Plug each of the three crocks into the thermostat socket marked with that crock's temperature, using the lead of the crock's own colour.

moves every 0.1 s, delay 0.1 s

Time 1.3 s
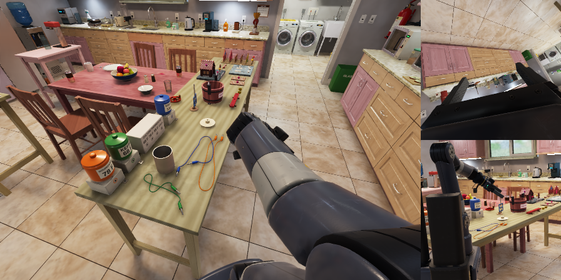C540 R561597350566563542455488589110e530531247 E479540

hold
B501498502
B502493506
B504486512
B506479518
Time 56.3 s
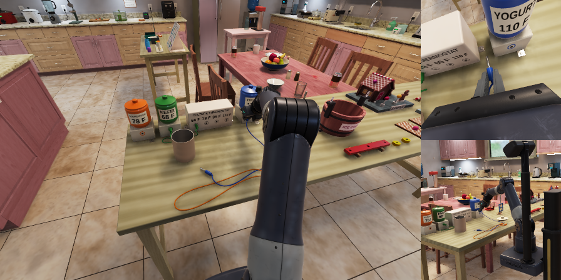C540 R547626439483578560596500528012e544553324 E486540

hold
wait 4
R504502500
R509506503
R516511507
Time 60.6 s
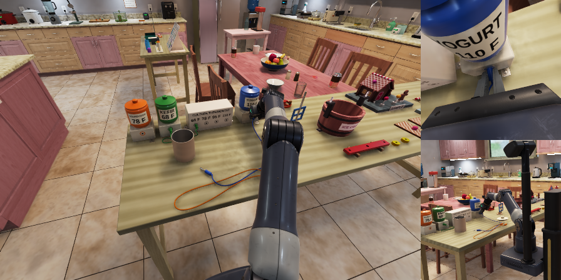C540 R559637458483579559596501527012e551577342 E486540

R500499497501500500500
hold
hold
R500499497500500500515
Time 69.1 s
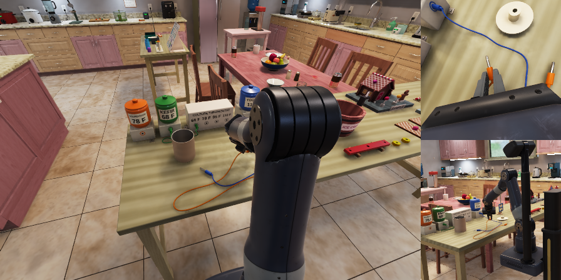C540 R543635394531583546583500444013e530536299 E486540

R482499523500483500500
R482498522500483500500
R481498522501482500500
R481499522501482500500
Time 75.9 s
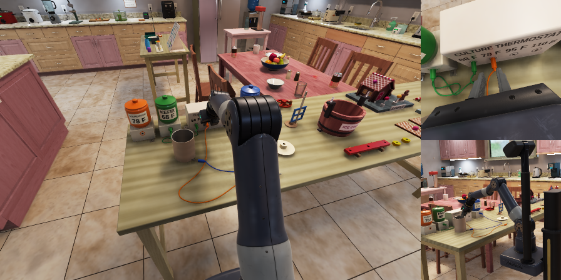C540 R499629428476582552591500542027e525548319 E486540

R498503469502482501500
R499503470501482501500
R499503471501481501500
R499503472501481501500
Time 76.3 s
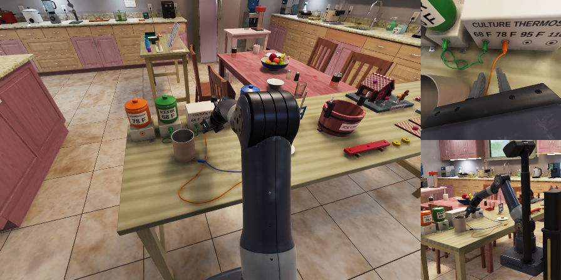C540 R498630415461580546576499565027e529543313 E486540

R498503471501481501500
R498503471501481502500
R499503471500481502500
R499503471500481501500
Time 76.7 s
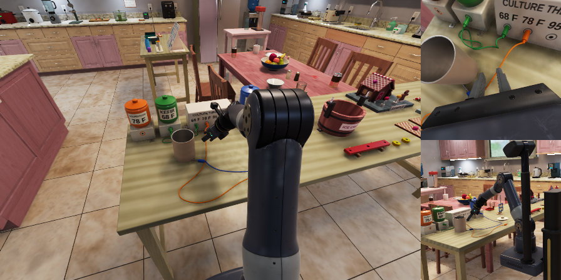C540 R497631404449578536557500582027e531542310 E486540

R498503470501481501500
R497503470501481501500
R498502473500483501500
R498502477500486501500
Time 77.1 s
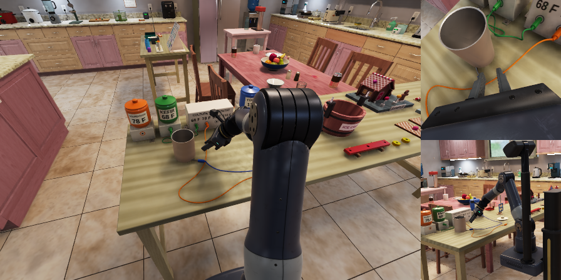C540 R496633390439577519528499596027e533540308 E486540

R499501484500490501500
R499501489500494501500
R500500494499497500500
hold
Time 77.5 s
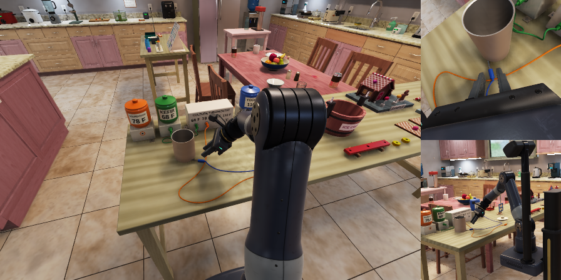C540 R495633383435576511516499599027e533540308 E486540

R500499500500500500500
hold
R500501499
R499505499
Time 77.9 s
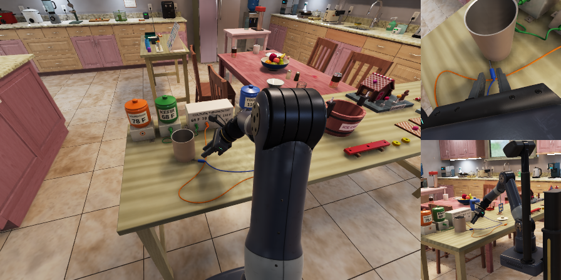C540 R495633383436576510515500599027e533540308 E486540

R497510500500501500500
R495517500
R494521500500502500500
R495520500
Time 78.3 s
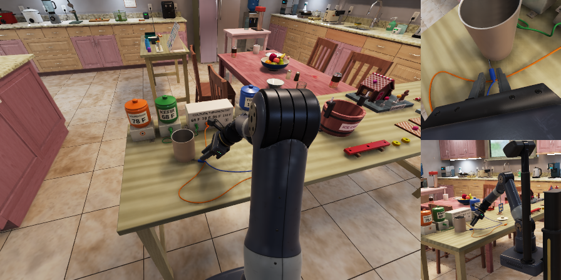C540 R493640384436576511517500599027e532542311 E486540

R497516500
R498511500
R499506500
R500502499
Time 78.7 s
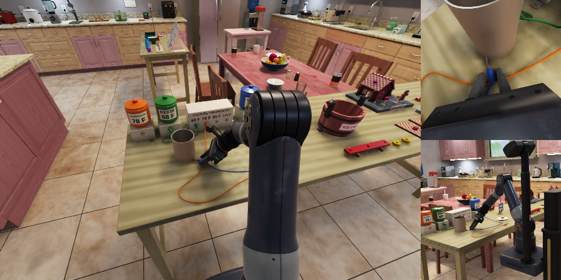C540 R492645384436576512518500598027e532544314 E486540

R500502499
R500502499500500500495
hold
R500502501500500499495
hold
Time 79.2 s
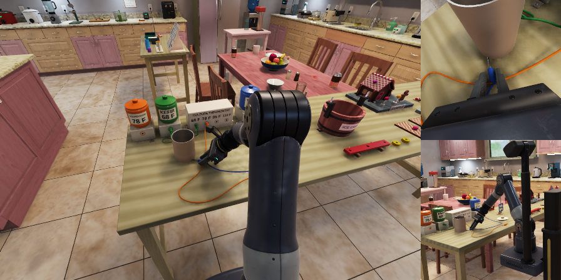C540 R492645383435576511517501598019e532544314 E486540

R500502502501500500495
hold
R500502502501501499496
R500502502501501499500
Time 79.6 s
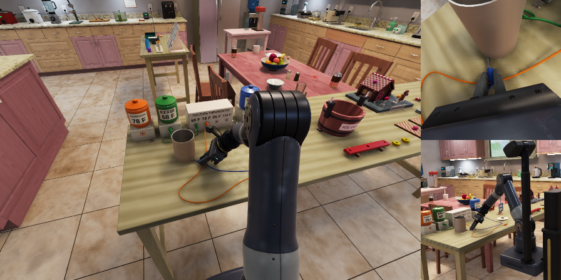C540 R492645383435576511517501599014e532544314 E486540

R500502502501500500496
hold
hold
hold
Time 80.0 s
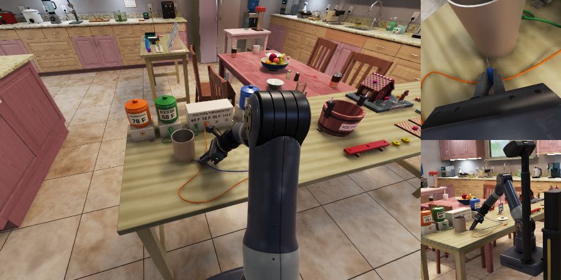C540 R492645384435576511517500599013e532544314 E486540

R502498501
R505494501501501499500
R510486500500502500500
R515480502500503500500
R519478507500507500500
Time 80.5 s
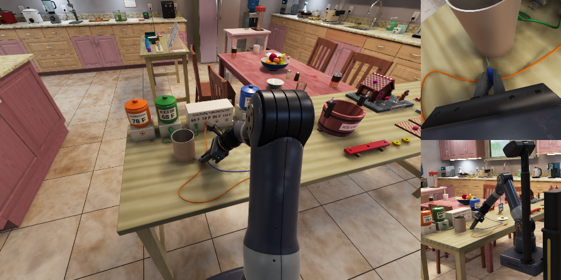C540 R494643384436576512519500598013e533543312 E486540

R521480513500511500500
R521484518500514500500
R519488522500517501500
R514490524501519501500
